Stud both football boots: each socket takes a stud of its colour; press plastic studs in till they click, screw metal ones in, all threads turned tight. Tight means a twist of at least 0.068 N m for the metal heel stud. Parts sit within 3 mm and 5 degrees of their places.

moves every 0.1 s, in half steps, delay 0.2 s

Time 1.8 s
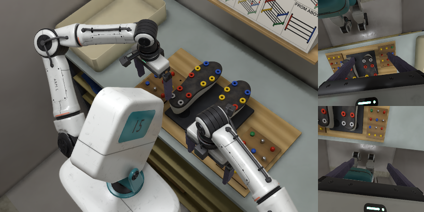C559 R515759354500600500568500426128e552704290 L475764430500600500432500573128e401709437

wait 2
L498498503
L494494506501500498500
L490492508500500496500
L487490514500498496500e477502496
L484486516500498496500e474500494
L480482518500500493500e467504493
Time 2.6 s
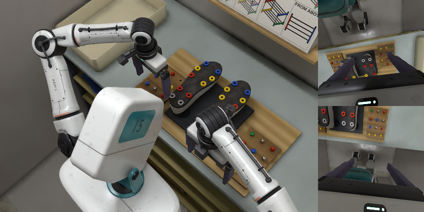C559 R515759354500600500568500426128e552705290 L473763432502600500432501573128e398710437

L476482521498500492500e462508494
L472480523499500490500e458510492
L469478521500500488500e454514492
L466478522500500488500e451518492
L464478523498502487500e449522491
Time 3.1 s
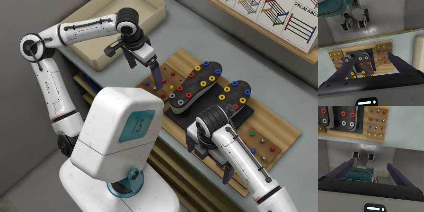C559 R515759354500600500568500426128e552705290 L466757438511599499432508573128e387713435

L462480522497504485500e448530490
L460482521497504482500e447536492
L461484519497506482500e448542493
L463486516495510481500e452548495
L465490512496512479500e456554495
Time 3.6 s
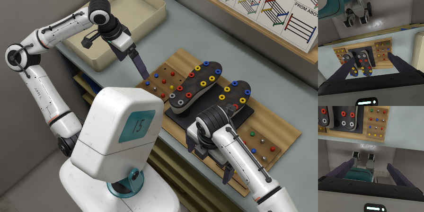C559 R515759354500600500568500426128e552704290 L456752444527596496437521575128e372722433

L469492510497514477500e460560497
L474494505496518475500e467566501
L481498501496522475500e475570506
L488500497497524473500e487572511
L495500493498528471500e496574514
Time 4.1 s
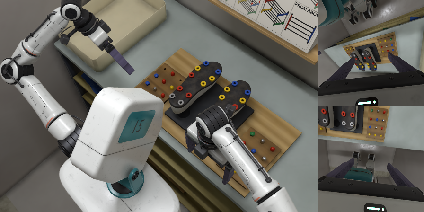C559 R515759354500600500568500427128e552704290 L448750446547587486457537582128e363739433

L504500489501532470500
L514498485504536470500
L521496480505540471500e531566527
L528492472508542470500e546564532
L536486466511546469500e562556536
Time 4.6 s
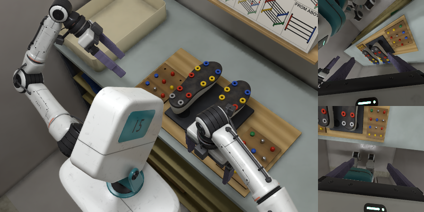C559 R515759354500600500568500426128e552704290 L450750442563571469496542591128e366760439

L540484459513550470500e571544537
L545478455517550471500e578532536
L551478453518550473500e584516535
L558484455517546480500e586502532
L564498466513538489500e574488525
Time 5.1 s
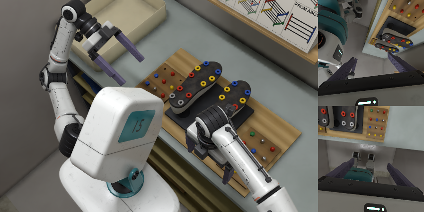C559 R515759354500600500568500426128e552704290 L461745431562560449547524585128e386770449

L566512478511526502500e559478518
L566522485510518506500e552472514
L565526487509516508500e547468511
L560530489511516509500e542466508
L555532488515514511500e543462506
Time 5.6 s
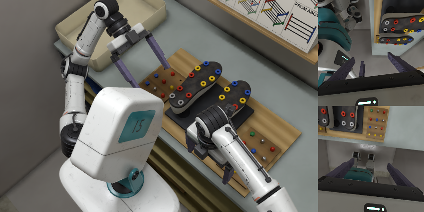C559 R515759354500600500568500426128e552705290 L479748424546566441568516571128e404764454

L552532491516512512500e541462505
Re500500500 L548534493517510510500e537460501
L544536496519510511500e533456499
L539536500521508512500e534456497
L534534506522506513500e526454495
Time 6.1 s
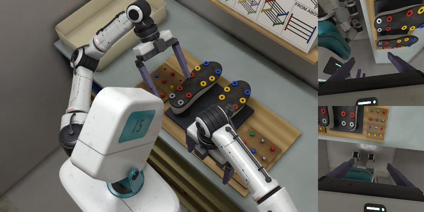C559 R515759354500600500568500426128e552705290 L493758422531579447576513564128e415753455

L529532510523506511500e523452493
L523530516522506510500e524454491
L518528520522504510500e522458490
L515526522523504511500e519456488
L513524526522502510500e514458487
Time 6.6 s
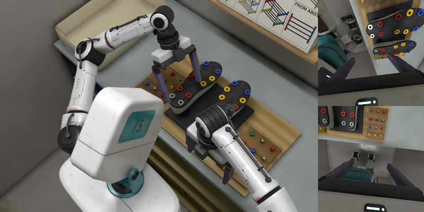C559 R515759354500600500568500426128e552705290 L501766425518591463578509562128e422741453

L508520530522502510500e514462487
L504516533520500509500e513464486
L501512533520500509500e508466486
L500510532518500508500e508468486
L498506531517500507500e507470488
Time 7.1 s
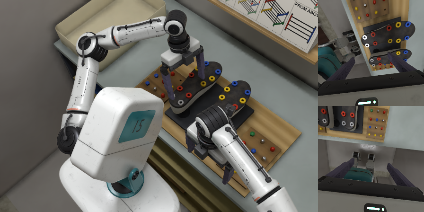C559 R515759354500600500568500426128e552705290 L502771433508598482578505562128e426730449

L498504531515498506500e504474489
L497502529513498505500e504478489
L496500523513500505500e502480489
L495500520511500504500e502484492
L497500517508498502500e501488494
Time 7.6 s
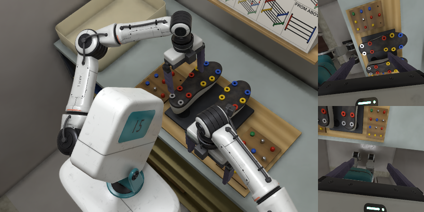C559 R515759354500600500568500426128e552705290 L502772441502600495578501563128e427723446

L499500513505498503500e501490494
L498500508503500502500
hold
L499500502
hold
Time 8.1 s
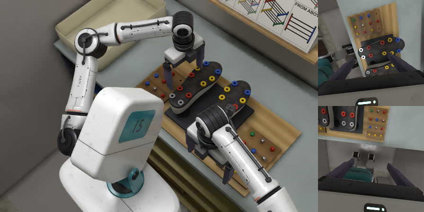C559 R515759354500600500568500426128e552704290 L501773444500600500577500563128e428721445

hold
hold
B504500504
B516500516
B530501530
R503502506 B536501535
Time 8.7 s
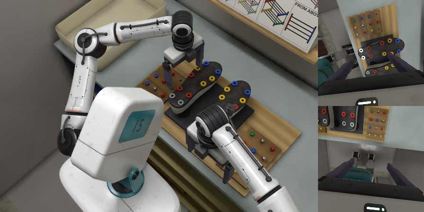C559 R516758356500600500569500428128e555704294 L500772446500600500576500565128e427721446

B529501529
B514500514
hold
hold
hold
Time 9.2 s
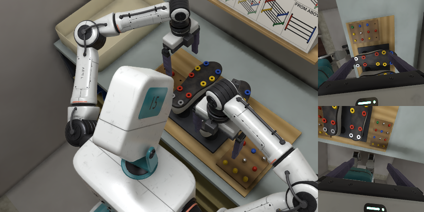C559 R522759371500600500575500434128e565704311 L499773460500600500571500571128e426721453

hold
hold
hold
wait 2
R503504502500492500460 L495502504500500500460
R506510506500482500460 L489504510500500500460
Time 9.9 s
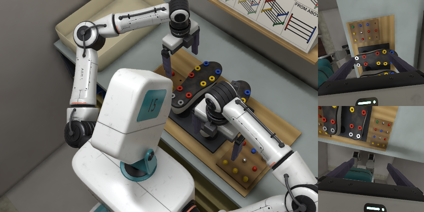C559 R522759371500600500575500433128e565704311 L499772459500600500571500571128e426721452

R508518510500474500460 L483506518500500500460
R513526514500468500460 L477510524
R518534517500464500460 L468512530500500500460
R523542520500464500460 L462514538500500500460
R524550523500464500460 L455518545500500500460
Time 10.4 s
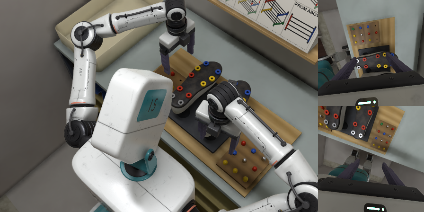C559 R524763373500600500587500451088e569709314 L495774463500600500571500570092e421724454

R525556524500464500460e519530516 L452520551500500500462e462514506
R524562523501466498467 L449526551e460514505
R522564522501466498500 L450530550
R518568520500464500500 L451542548
R518570517500464500500 L458550545
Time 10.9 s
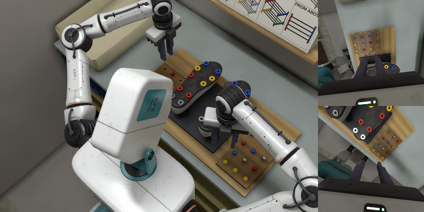C559 R531778379500600500599500483044e574719319 L482780476501600500571500570025e410729456

R515570514500466500500 L464560537
R513570510501466498500 L471566530
R508572510503464499500e511534509 L476572521e480524502
R506572506502464501500 L484574516
R503568502500464500500 L490574508
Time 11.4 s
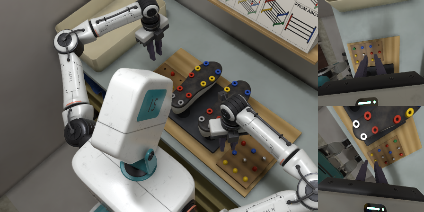C559 R535798383500600500599500517025e578730322 L472796486500600500571500571025e402737457

R502566501500466500500 L494572506
R501560503500466500500 L498564503
R500552500500464500500 L500556500
R500542500501464498500 L501546498
R500534500501466498500e502512504 L500536500
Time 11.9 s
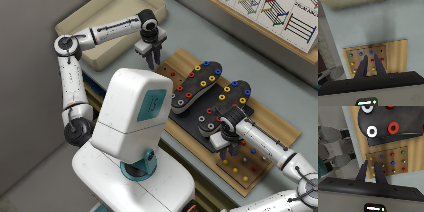C559 R535815384500600499587500549025e581739325 L470814488500600500571500570025e401744458

R500524500500472500500 L500526500
R500516500500478500500 L500520500
R500510500500488500500 L500512500
R500506500 L500506500
L500502500
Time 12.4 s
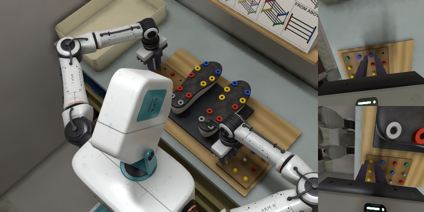C559 R535823384500600500571500570025e581742326 L470823488500600500571500571025e401747459

hold
hold
R500506500
R500512500
R500518500
R500522500
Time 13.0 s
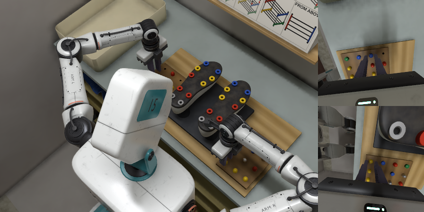C559 R535824384500600500571500570025e581743326 L470823488500600500571500571025e401747459

R500520500
R500514500
R500510500
R500508500
hold
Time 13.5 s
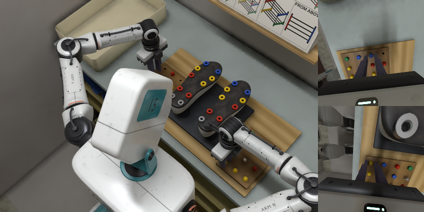C559 R535829384500600500571500570025e581746327 L470823488500600500571500571025e401747459

R500502500
hold
hold
hold
R500500500500500500475
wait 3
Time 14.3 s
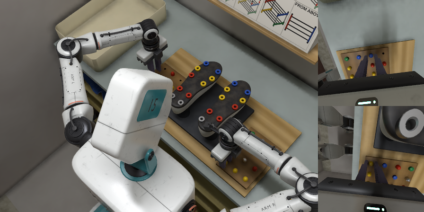C559 R535830384500600500571500570025e581746327 L470823488500600500571500570025e401747459

hold
hold
R500496500
R500488500
R500474500
R500460500
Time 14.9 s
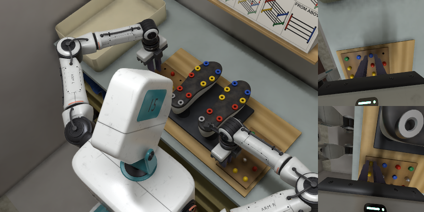C559 R535829384500600500571500570016e581745327 L470823488500600500571500571025e401747459

R500446500
R500432500e495460488
R500418500 Le503490499
R501406503
R505402512
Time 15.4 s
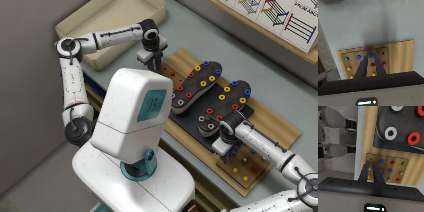C559 R535812384500600500571500570016e580737324 L470823488500600500571500570025e401746459

R510402527
R517410547
R526426566e476470537
R532450584e471478550
R535472595e469492561
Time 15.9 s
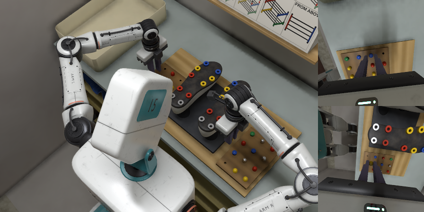C559 R539788394500600499571501570016e576727329 L470823488500600500571500571025e401745459

R538488598e466502566
R538498594503500499500
R535504587
R533506579
R527512565
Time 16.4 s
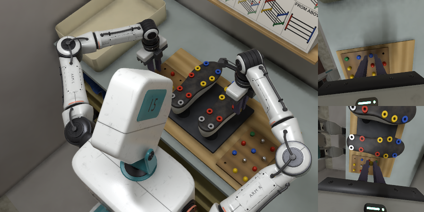C559 R548783419499600499571501570016e566728347 L470823488500600500571500571025e401745459

R522520550
R515524534
R507526516
R502520504
R502512501
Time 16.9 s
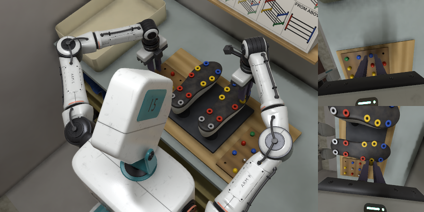C559 R553788430500600500571500570016e560732356 L470823488500600500571500570025e401745459

R502508501
hold
hold
hold
R500504500 L500506500
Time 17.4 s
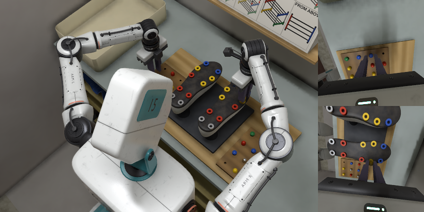C559 R553790430500600500571500570016e560733356 L470823488500600500571500571025e401745459

R500508500 L500512500
R500512500e500498500 L500520500
R500512500 L500522500
R500510500 L500518500
R500508500 L500514500
R500508500 L500510500
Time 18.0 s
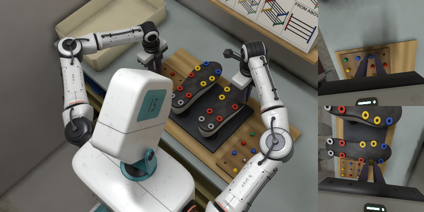C559 R553792430500600500571500570016e561734356 L470827488500600500571500571025e402747459

L500508500
R500504500
L500504500
hold
hold
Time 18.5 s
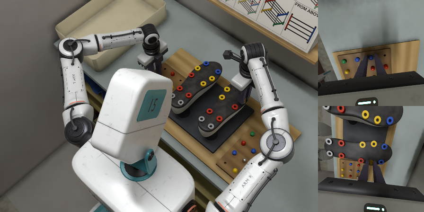C559 R553794430500600500571500570016e561734356 L470830488500600500571500571025e402748459

hold
R500506500
R500510500
R500514500
R500516500
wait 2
